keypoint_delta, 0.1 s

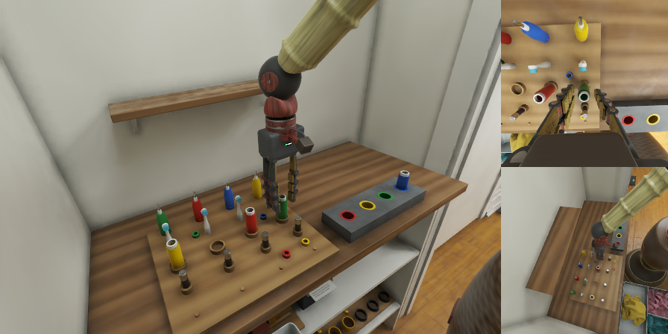R 53 350 488, 1 100 -1, 87 0 50, 43. Base. Camera 432, -3 47 88, 100 7 0

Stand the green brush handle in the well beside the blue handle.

R501512500499499500499499500 B500500500
